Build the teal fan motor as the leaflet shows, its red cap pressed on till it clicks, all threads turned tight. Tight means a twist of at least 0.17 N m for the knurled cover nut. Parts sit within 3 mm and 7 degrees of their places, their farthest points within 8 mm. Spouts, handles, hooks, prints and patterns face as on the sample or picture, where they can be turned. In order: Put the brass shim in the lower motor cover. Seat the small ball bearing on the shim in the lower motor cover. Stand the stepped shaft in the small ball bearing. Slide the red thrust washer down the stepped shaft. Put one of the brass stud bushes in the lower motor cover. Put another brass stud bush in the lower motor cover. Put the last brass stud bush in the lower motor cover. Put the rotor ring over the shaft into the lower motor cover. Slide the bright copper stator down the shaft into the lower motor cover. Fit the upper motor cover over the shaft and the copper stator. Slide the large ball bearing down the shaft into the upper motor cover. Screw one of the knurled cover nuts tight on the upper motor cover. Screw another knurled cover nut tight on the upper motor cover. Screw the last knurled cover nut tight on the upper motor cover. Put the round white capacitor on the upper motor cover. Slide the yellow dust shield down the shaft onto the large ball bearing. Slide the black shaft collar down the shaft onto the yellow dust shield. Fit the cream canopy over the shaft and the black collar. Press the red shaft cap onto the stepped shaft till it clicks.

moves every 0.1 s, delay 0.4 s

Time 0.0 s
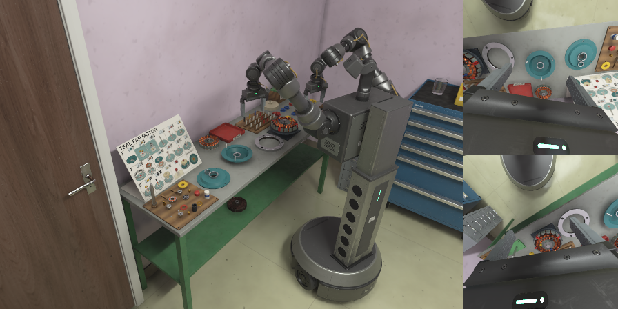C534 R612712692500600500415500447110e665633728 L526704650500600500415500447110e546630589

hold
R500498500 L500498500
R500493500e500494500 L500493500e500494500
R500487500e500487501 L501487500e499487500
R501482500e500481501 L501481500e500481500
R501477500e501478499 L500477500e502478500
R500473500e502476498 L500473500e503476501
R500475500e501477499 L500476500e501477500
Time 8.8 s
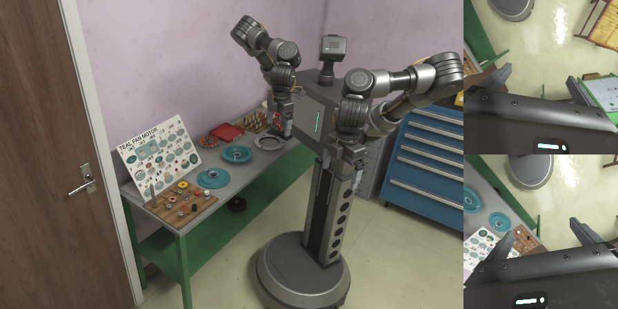C534 R544672551500600500546500411110e513593606 L579664461500600500546500411110e642589477

L499499501 B500500434
B500500429
B500500425
B500500423
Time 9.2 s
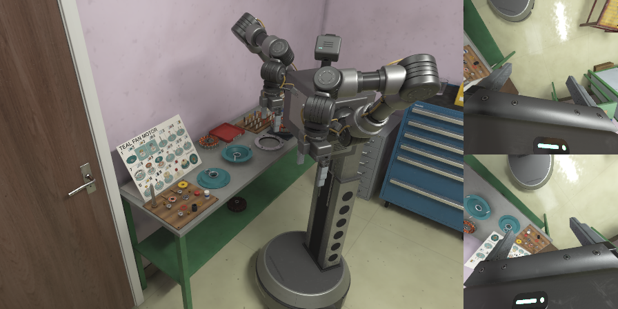C534 R537672561500600500531500405110e514593619 L557664468500600500531500405110e624589473

B500500420
L501499502 B500500419
B500500418
R500500501 B500500419
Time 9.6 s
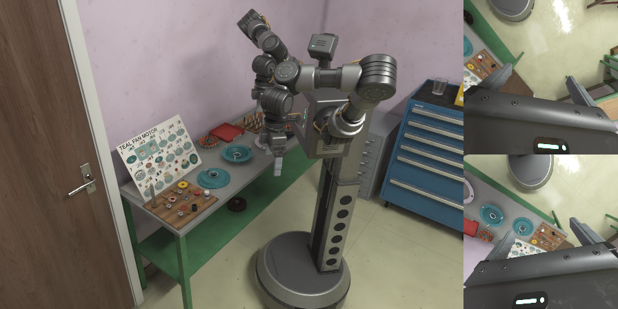C534 R530672578500600500510500400110e521593638 L528664482500600500510500400110e597589473

L500500500 B500500421
B500500424
B500500427
B500500432
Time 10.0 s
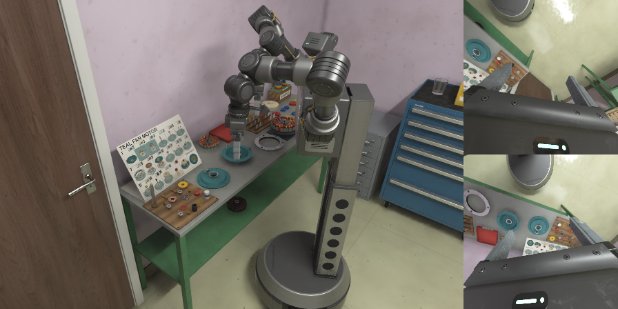C534 R527672597500600500485500401110e533593658 L502664505500600500485500401110e566589479

B500500436
B500500441
B500500449
R500500499 L501500499 B500500456
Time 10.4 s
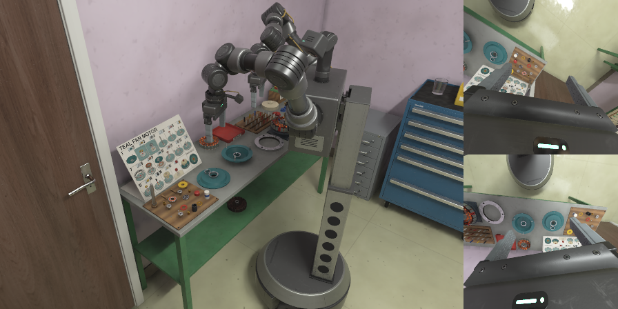C534 R529672616500600500463500407110e549593674 L483664531500600500463500407110e539589492

B500500463
B500500471
B500500480
L500500499 B500500489
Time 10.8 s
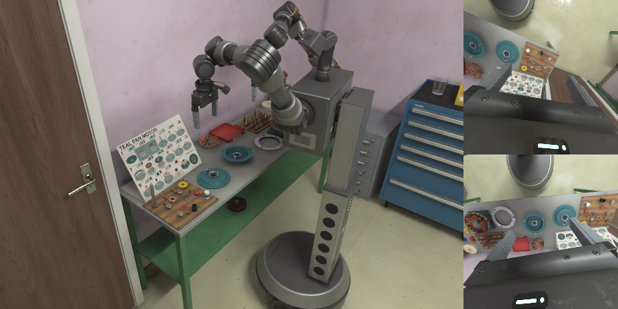C534 R533672629500600500447500415110e564593683 L474664554500600500447500415110e521589506

R500500499 L500500498
hold
hold
hold
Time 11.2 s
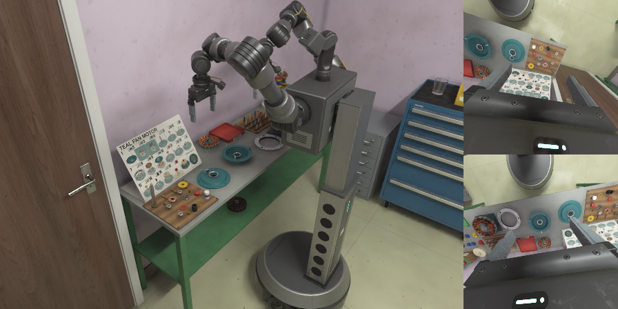C534 R536672634500600500441500420110e572593686 L471664564500600500441500420110e513589514

hold
hold
L500500500
L499500497501501500500
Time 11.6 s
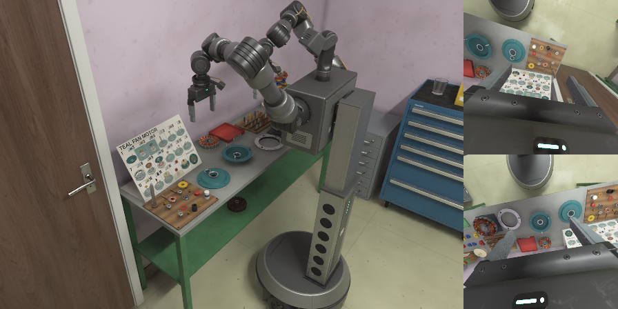C534 R536672634500600500440500420110e572593687 L470664564500600500440500420110e512589514

L498501493502502500500
L496501489503503501500
L495502485503505501500
L494504482504506501500e506510481
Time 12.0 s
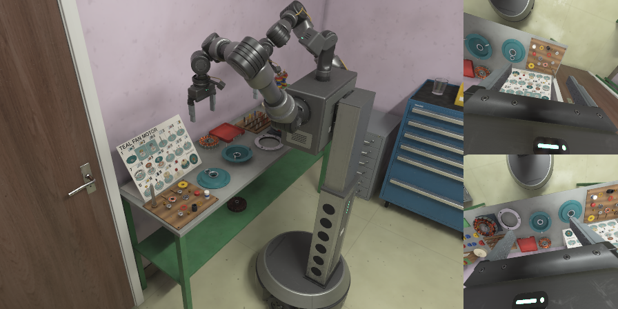C534 R536672634500600500440500420110e572593687 L470664564500600500440500420110e512589514

L493506479506507501500e507513477
L493509476507509502500e507517473
L493512474507511502500
L493517474508513502500
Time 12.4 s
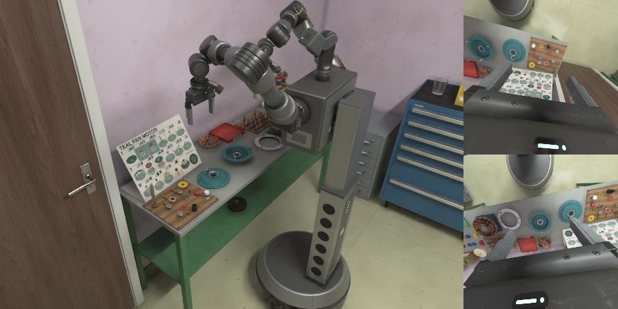C534 R536672634500600500440500420110e572593687 L469665559499600505435503424110e513592509

L493521475508515503500
L494525476509517504500
L495530479509519504500
L496535484509521504500
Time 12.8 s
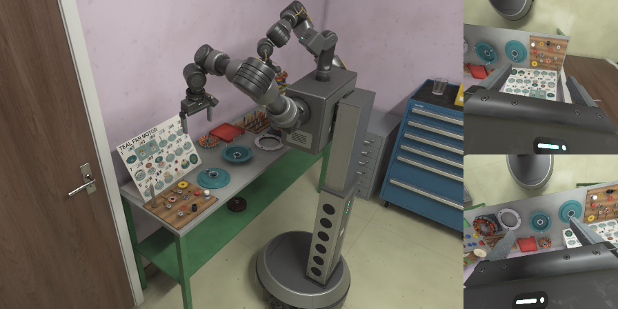C534 R536672634500600500440500420110e572593687 L466669548498599516425509435110e516599498

L496540490509524505500e494543478
L496542497510526507500e490548481
L497544505510528508500e487549486
L498546512509531509500e483548492
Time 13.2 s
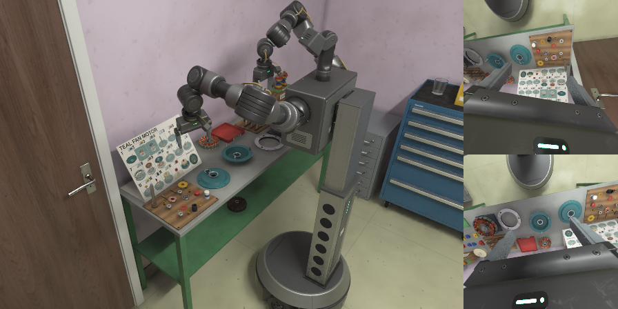C534 R536672634500600500440500420110e572593687 L463681539499595530410512458110e517614484

L499545519508533510500e478547499
L500544526508535511500e474545505
L500541532508537513500e472541510
L500537536508539514500e469534516
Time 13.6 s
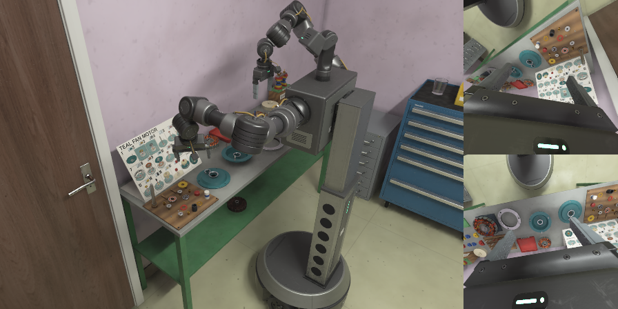C534 R536672634500600500440500420110e572593687 L461700538505590544400506499110e513634476

L500533538507540515500e467529521
L500529538506540516500e467524525
Re500499500 L501524537506541517500e468517528
L500519535504542517500e469509532
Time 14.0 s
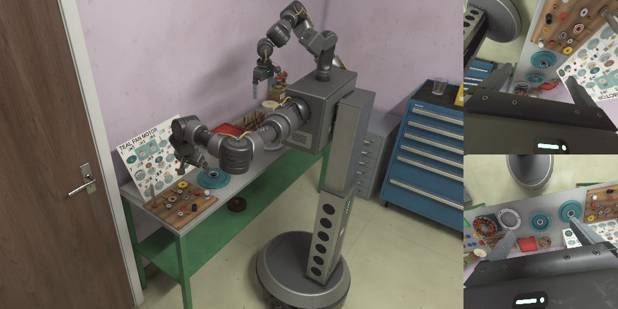C534 R536672634500600500440500420110e572593687 L461720552516585550419483556110e499657480

L497516534504546520500e467501535
L495512529502543519500e470494534
L494509522500539517500e475490532
L492504517499538517500e479486532
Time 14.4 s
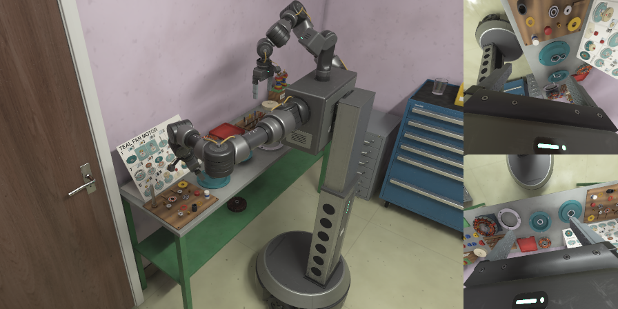C534 R535672634500600500440500420110e572593687 L461730565523586546459466584110e489664487

L489501513498536516500e481482529
L487498509497534515500e485478528
L486496505496531514500e489477525
L484493502495528513500e492477522
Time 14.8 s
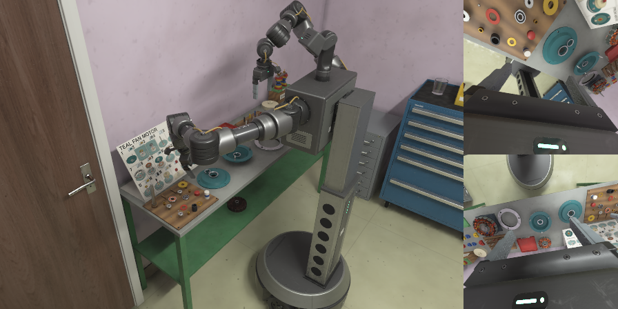C534 R536672634500600500440500420110e572593686 L459735577524592532527462588110e476663502

L485492500494525511500e493478521
L485491498494522510500e495480519
L486491497495519508500e497481516
L487491496495516507500e499483512
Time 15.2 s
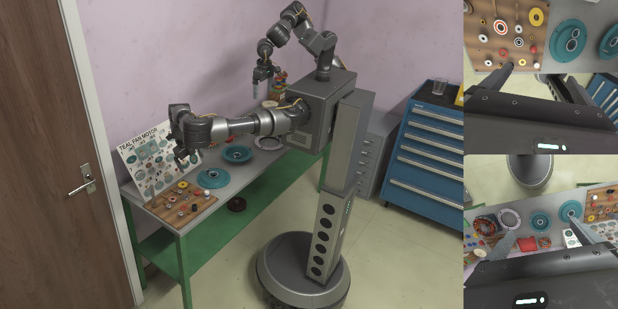C534 R536672634500600500440500420110e573593686 L453734580516597517573477565110e469654514

L489492496495513506500e500484509
L493493497496509504500e500489507
L495495498498506503500e500493505
hold
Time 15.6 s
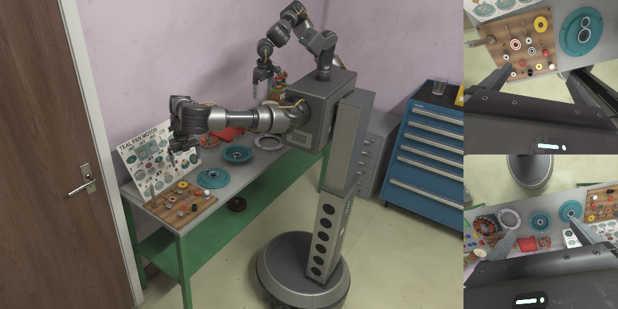C534 R536672634500600500440500420110e572593687 L446730579506600505592493539110e467645522

hold
hold
hold
hold
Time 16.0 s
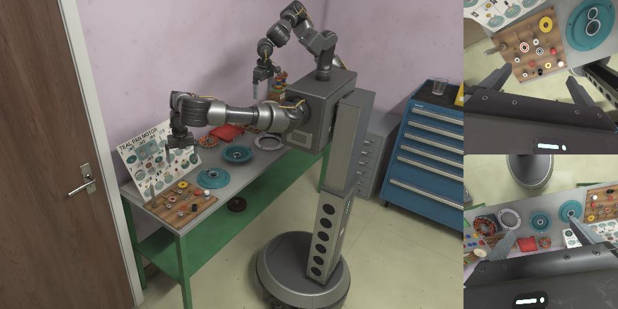C534 R536672634500600500440500420110e572593687 L443728578500600500596500527110e467640525

hold
R501492500 L500492500
R501485501e512489495 L501485499
R502484504500502500500e518486496 L504486498
R505488508500504500500e515490502 L508494496499500500460
R507498515500510500500e509498513 L511510493499500500460
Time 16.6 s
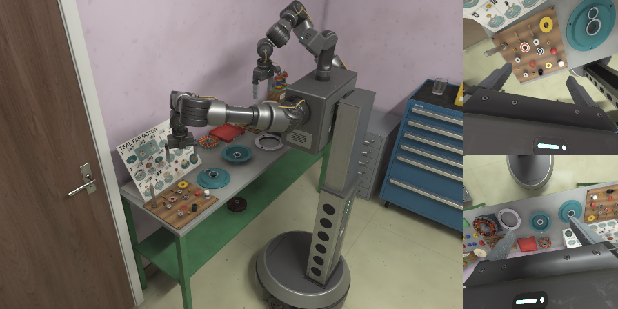C534 R536672634500600500440500420110e572593687 L443728578500600500596500528110e467640525

R508509522500515500500 L514526491500500500460
R510519530500520500500 L518540488500500500460
R513524534500523500500 L520546486500500500460
R516526536500525500500 L521549486500500500473
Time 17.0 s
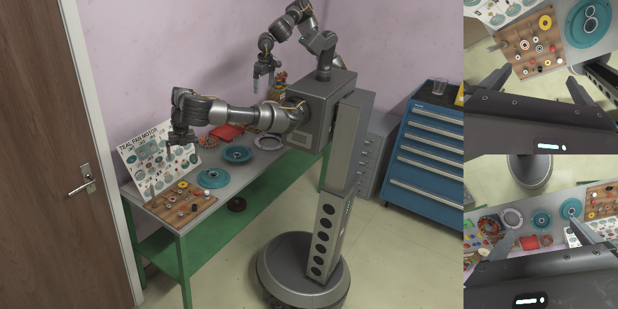C534 R537666637500600500437500423110e578588686 L445724577500600500596500527110e468638524

R516525536500524500500 L519548488e500531490
R516526537500524500500 L517550489e500536492
R515526538500525500500 L513551491e499537496
R515526537500525500500 L508549494
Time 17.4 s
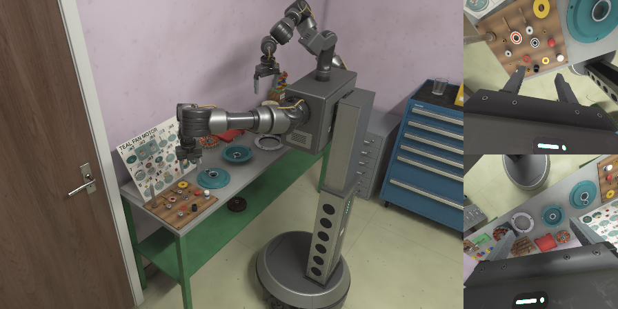C534 R542674650500600500416500446110e580593699 L453741571500600500596500527053e468646519

R515526537500525499500 L506547496
R515526536500524499500 L504535498
R516526537500524500500 L502521500
R516526536501524500500e520519527 L500509500
